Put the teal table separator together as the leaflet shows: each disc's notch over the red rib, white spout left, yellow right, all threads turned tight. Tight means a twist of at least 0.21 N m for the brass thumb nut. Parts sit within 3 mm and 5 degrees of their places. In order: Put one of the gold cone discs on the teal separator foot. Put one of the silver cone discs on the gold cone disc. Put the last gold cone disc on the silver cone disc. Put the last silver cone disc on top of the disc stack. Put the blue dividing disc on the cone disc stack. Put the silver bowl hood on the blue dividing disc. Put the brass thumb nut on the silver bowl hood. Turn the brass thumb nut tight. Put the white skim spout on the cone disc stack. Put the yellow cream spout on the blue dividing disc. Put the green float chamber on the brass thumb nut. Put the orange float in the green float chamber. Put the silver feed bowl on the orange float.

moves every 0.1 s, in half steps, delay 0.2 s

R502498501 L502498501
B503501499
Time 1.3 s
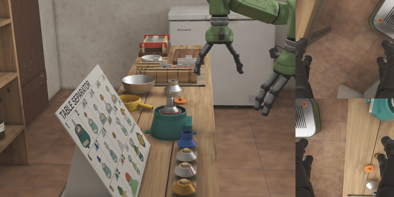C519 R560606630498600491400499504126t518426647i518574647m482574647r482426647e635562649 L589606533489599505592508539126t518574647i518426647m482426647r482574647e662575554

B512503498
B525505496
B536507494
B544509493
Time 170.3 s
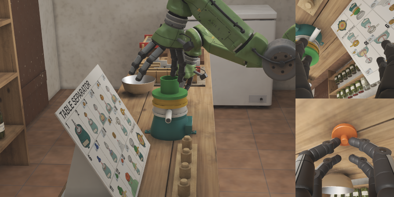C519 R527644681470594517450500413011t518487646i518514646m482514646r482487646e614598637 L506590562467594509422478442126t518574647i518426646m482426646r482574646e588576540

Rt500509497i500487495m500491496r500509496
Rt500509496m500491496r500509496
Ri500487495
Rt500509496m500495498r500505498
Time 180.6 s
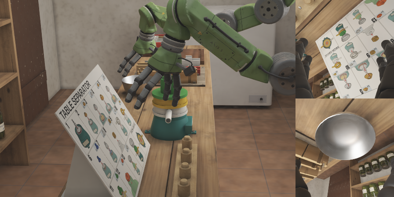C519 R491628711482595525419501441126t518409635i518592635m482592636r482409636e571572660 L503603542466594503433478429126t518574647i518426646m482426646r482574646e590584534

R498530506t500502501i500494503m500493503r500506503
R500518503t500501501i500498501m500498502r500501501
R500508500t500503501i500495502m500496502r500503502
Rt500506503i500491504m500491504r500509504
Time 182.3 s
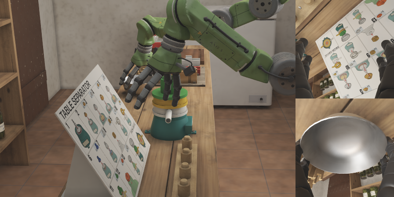C519 R489639714482595525419500441126t519426645i518573646m482576645r482423645e568570662 L503603542466594503433478429126t518574647i518426646m482426646r482574646e590584534

hold
R501494498
R502476497
R503454490
R511440463500492500500
R521438430500484497500
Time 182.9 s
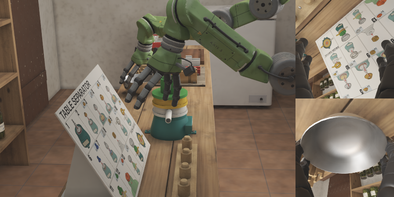C519 R489637714482595525419500441126t519426645i518573646m482576645r482423645e568570662 L503603542466594503433478429126t518574647i518426646m482426646r482574646e590584534

R525442408500480497500
R524444400498480499500
R525448398498480499500i500488504
R525450401498478499500
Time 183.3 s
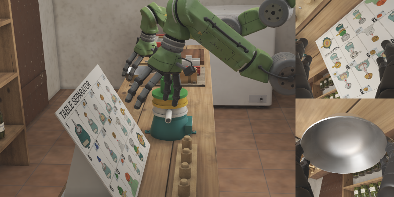C519 R493625700480595522426500432126t519426645i518573646m482576645r482423645e574576655 L503603542466594503433478429126t518574647i518426646m482426646r482574646e590584534

R525450401498478496500
R526450399498478496500
R526448399498478499500
R526450399498478499500
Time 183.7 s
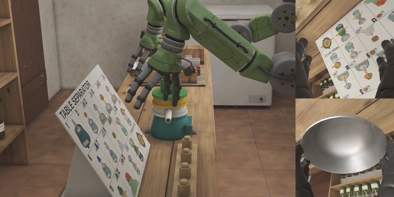C519 R498614679478596519437500422126t519426646i518573646m482576645r482423645e581580646 L503603542466594503433478429126t518574647i518426646m482426646r482574646e590584534

R525448398498478499500
R524450400498478499500
R525450401498478499500
R525450401498478499500
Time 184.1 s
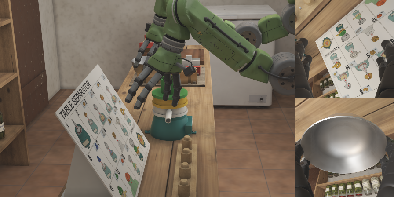C519 R503604658475596514450500413126t519426646i518573646m482576645r482423645e586580638 L503603542466594503433478429126t518574647i518426646m482426646r482574646e590584534

R526450399498478499500
R526450399500478500500
R525448401500478500500t499508503i500489504
R525448401499478502500
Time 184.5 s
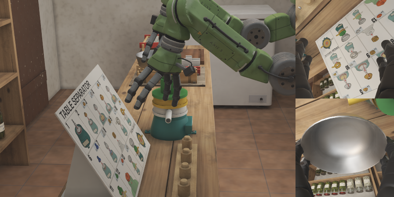C519 R508594638473596510464500407126t519426646i518573646m482576645r482423645e589577631 L503603542466594503433478429126t518574647i518426646m482426646r482574646e590584534

R525450401499478502500
R527456402500478500500
R525482411500480500500
R521510423499482502500
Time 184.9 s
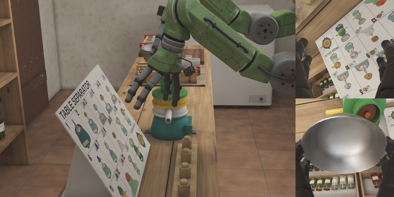C519 R513584617470595506479500402126t518427646i518574646m482576645r482423645e593571625 L503603542466594503433478429126t518574647i518426646m482426646r482574646e590584534

R512530454
R505534484
R503522500
hold
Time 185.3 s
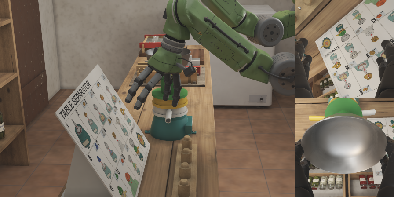C519 R517587603469595503489500401126t518427646i518574646m482576645r482423645e595572620 L503603542466594503433478429126t518574647i518426646m482426646r482574646e590584534

hold
hold
R506506502
R506514502
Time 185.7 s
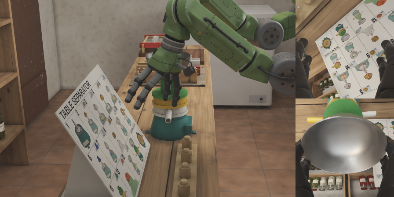C519 R517588604469595503489499401126t518427646i518574646m482576645r482423645e595574620 L503603542466594503433478429126t518574647i518426646m482426646r482574646e590584534

R505516504
R503512502e506504502
R503512502i500489504r500521506e507500500
R503510500e504502501
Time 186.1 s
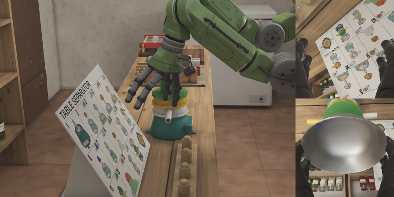C519 R517591604470595503489499401126t518427646i518574646m482576645r482423645e596576620 L503603542466594503433478429126t518574647i518426646m482426646r482574646e590584534

R503506500e501502498
R503500500e498500499
Re498500499
hold
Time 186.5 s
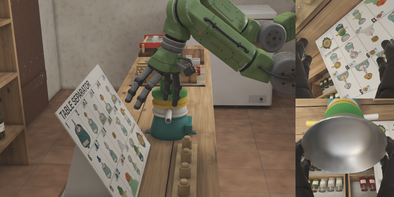C519 R517593604470595503489500401126t518427646i518574646m482576645r482424645e598576621 L503603542466594503433478429126t518574647i518426646m482426646r482574646e590584534

R502500501t500506502i500492503m500485505r500515505
Rt500502501i500497501m500495502r500505502
Rt500499500i500501500m500501500r500499500
Rt500499500i500501500m500501499r500499499
Rt500498500i500501500m500501499r500499499
Rt500498499i500501499m500502498r500498498
Rt500494496i500506496m500506496r500494496
Rt500488492i500511493m500511493r500490494
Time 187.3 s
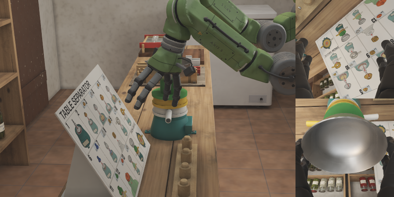C519 R517593604470595503489500401126t518423645i518577645m482579643r482421644e598576621 L503603542466594503433478429126t518574647i518426646m482426646r482574646e590584534

Rt500491495i500509495m500508495r500493496
Rt500496498i500504498m500504498r500498499
Rm500499501
Rr500501500
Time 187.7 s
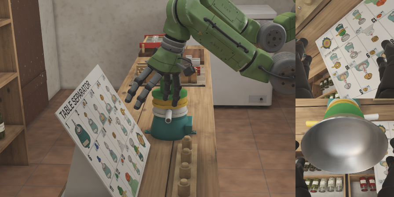C519 R517593604470595503489500401126t518413639i518587639m482588638r482413639e598577621 L503603542466594503433478429126t518574647i518426646m482426646r482574646e590584534

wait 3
R503478500
R502456504
R498442519
R495442539502502501500
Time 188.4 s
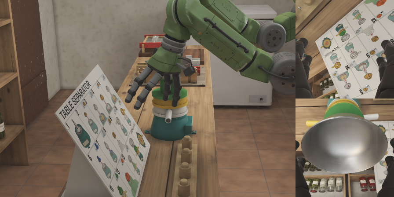C519 R517592604469595503489499401126t518414639i518586640m482586639r482414639e597576621 L503603542466594503433478429126t518574647i518426646m482426646r482574646e590584534

R491462568502504501500
R485486592502508501500e497482530 Le497502500
R484500603500508500500e496494532
R484502603500508503500e490502533
